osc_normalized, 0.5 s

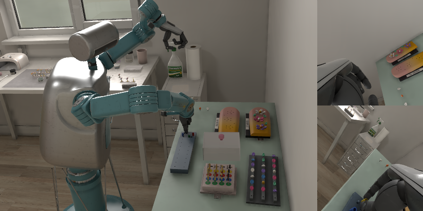R 515 -113 31, 2 5 -100, 30 95 6, 0, tips 15 36 124, 16 56 126, 6 44 71. L 515 83 336, 0 0 -100, -100 0 0, 7, tips 18 -31 106, 18 -63 108, 7 -43 74. Base. Camera 338 -1524 879, 4 89 -45, 99 -9 -9

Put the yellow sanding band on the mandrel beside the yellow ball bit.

[0.069, -0.219, 0.357, 0.001, 0.004, -0.138, 1.00, 0.000, 0.000, 0.000, 0.000, 0.000, 0.000, 0.000, 0.000, 0.000, 0.000, 0.000, 0.000, 0.000, 0.000, 0.000, 0.84, 0.000, 0.000, 0.000, 0.000, 0.000, 0.000, 0.000, 0.000, 0.000, 0.000, 0.000, 0.000]
